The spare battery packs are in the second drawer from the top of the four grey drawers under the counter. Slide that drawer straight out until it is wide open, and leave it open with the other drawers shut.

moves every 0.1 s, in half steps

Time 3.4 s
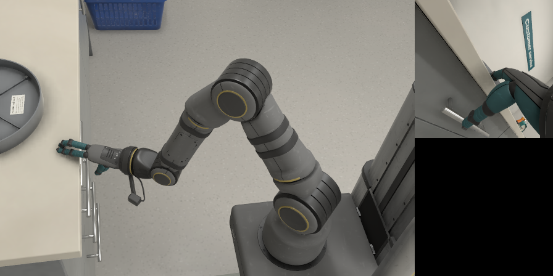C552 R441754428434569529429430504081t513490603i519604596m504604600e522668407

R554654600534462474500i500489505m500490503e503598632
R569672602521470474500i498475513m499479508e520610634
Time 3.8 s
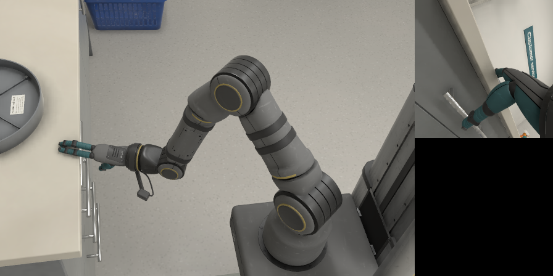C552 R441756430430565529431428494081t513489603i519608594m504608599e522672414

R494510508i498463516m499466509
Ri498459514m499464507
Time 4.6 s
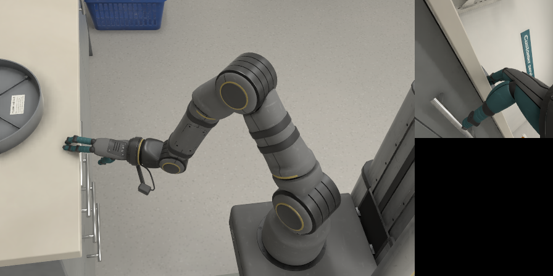C552 R442750431429564528432427492081t513490603i518586605m503583606e525669412

R574488528494500487500m501474498
R589506536494498489500m501481498
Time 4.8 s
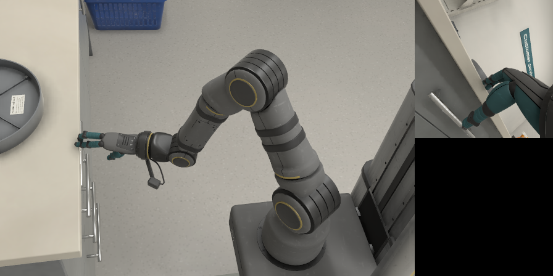C552 R449749433430567527430429493069t513490603i517574608m503568606e529666411

R595538541492496490500i500483502m501489499
R581564541494494496500i500511499m500518501
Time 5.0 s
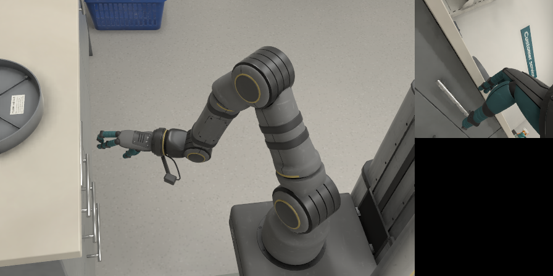C552 R457752437431568525428431493060t513490603i517561609m504563605e532665412

R560590537494494496500i501525497m500525501
R538610534495494497500i501524496m500522500
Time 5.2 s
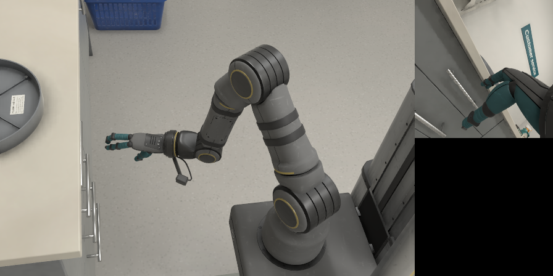C552 R462760440431569522428431493078t513490603i517579607m503582607e531669418

R520620529495494497500i501515496e468598582
R508622525495494497500i500507498m500505499
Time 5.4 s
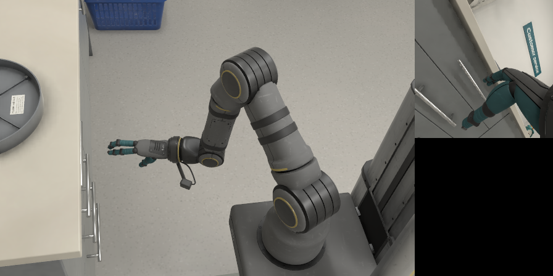C552 R464771442431570520428431492081t513490603i518586605m503588606e528677425

R500618519497494497500m500502499
R497606516497494497500
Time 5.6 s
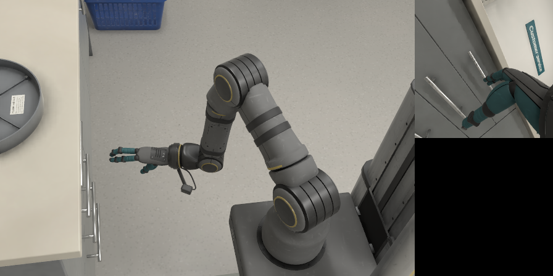C552 R464781444432571518427432492081t513490603i518588605m503589605e525686431

R495590512
R494572508497496499500
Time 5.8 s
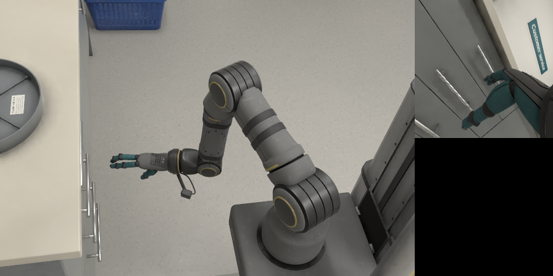C552 R463789445432571516427432491081t513490603i518589604m503590605e523694434

R496552506
R497532503
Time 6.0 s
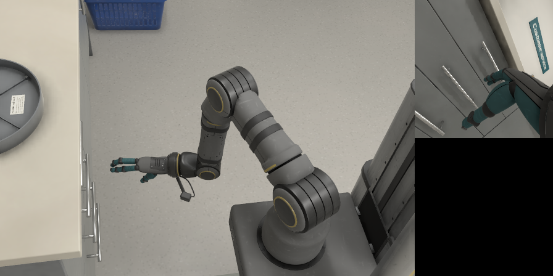C552 R463793445431571515427432491081t513490603i518589604m503590605e522699435

R498516501499500498500
hold
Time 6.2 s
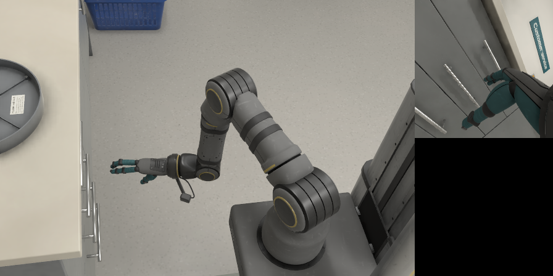C552 R463794446432572515427432491081t513490603i518589604m503590605e522701436

hold
hold
R487504500t500507501i500497501m500497500
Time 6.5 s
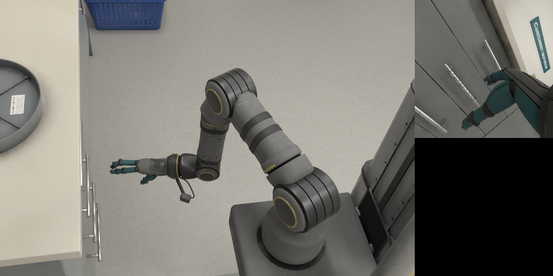C552 R463795445432572515427432491081t513490603i518589604m503590605e522701435

R474508498t500513501i500492501m500491500
R453518496t500515501i500489501m500488500
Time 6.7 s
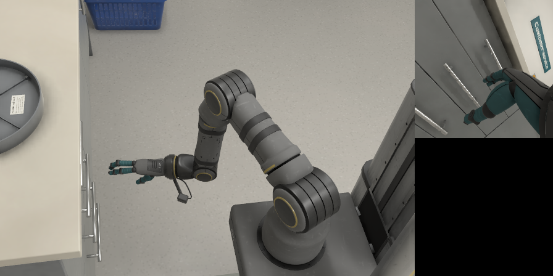C552 R460795445432572515427432491072t513498604i518583606m503584605e521702435

R437526495t500513500i500488500m500488500
R425534497t500512500i500490500m500488500
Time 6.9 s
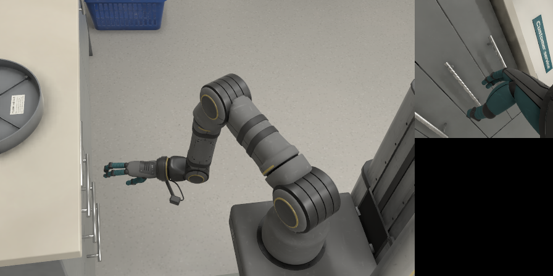C552 R454798445432572515427432491057t513506605i518576606m504576605e519704435

R422540500t500513500i500489500m500488500
R427542501t500508500i500489500m500488500
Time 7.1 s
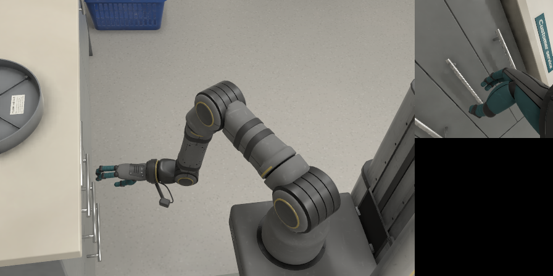C552 R448802445432572515427432491043t513513605i518569606m504569605e517709434

R435542502t500506500i500490500m500490500
R449538504t500503500i500495500m500495500
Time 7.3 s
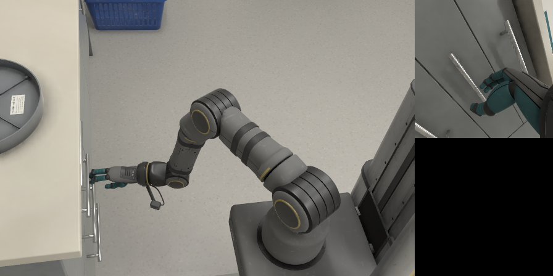C552 R442805445432572515427432491034t513516605i518563606m504563605e515713432

R461532504t500503500i500497500m500499500
R474526504t500508498i500493498m500498499
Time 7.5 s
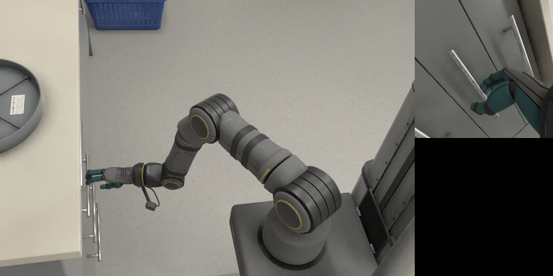C552 R440806446431571515428431491031t513518605i517562605m504560603e514717432

R478528503t500505499i500495499m500500501
hold
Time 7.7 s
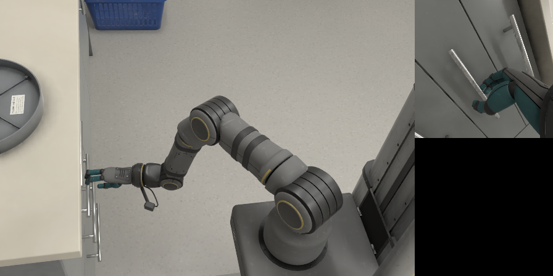C552 R439806446430570515429430491024t513522603i517560604m504558601e514718431

Ri500498501m500503503
hold
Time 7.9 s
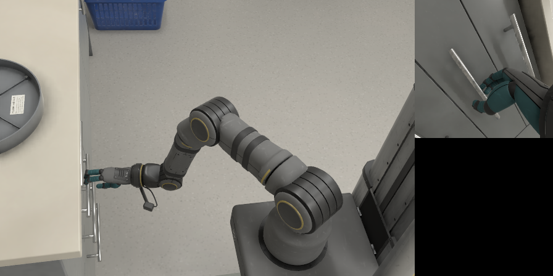C552 R438806446430569515429430491025t513522604i517563605m504558599e514719431

hold
Rt500503500i500494499m500502506
Rt500504499i500493499
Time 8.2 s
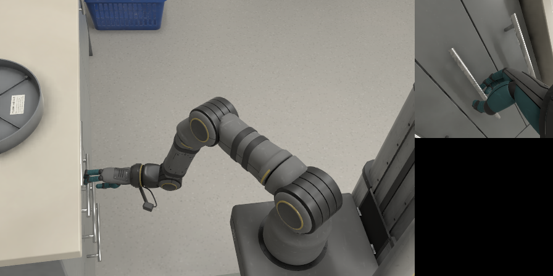C552 R438806446430569516429430491025t513523604i517563605m504558599e513719431

R492516501499500496500t500505499i500492499m500501506
R496500499500498500500t500494501i500498500
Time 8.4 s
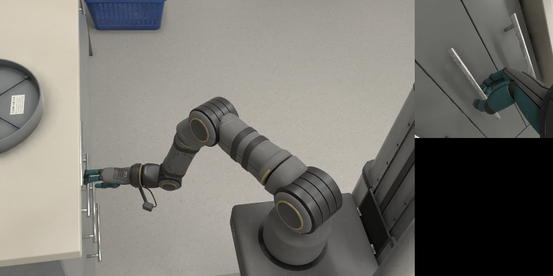C552 R438806446430569516429430491021t513525603i517561605m504557599e513719431

R493492498501496502500m500503506
R488492495m499505506
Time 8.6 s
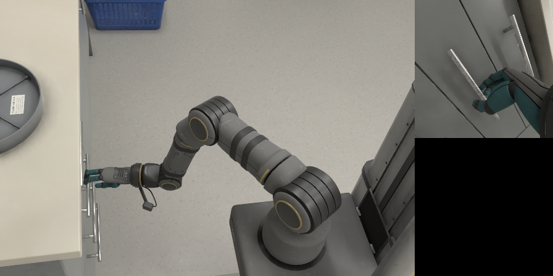C552 R438805446429568515430429490023t513521604i517561605m504554601e514718431

R482496495m499509507
R480502498m499509505
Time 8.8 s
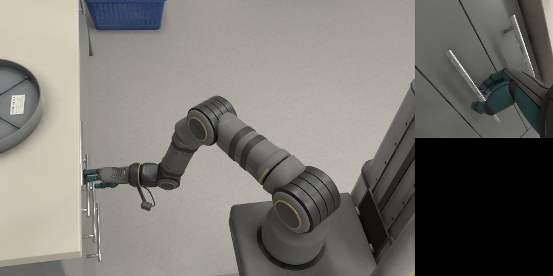C552 R436805445428568515430429489029t513519604i517560605m503560606e513718431

R487504500m500502500
R492506501m500499498
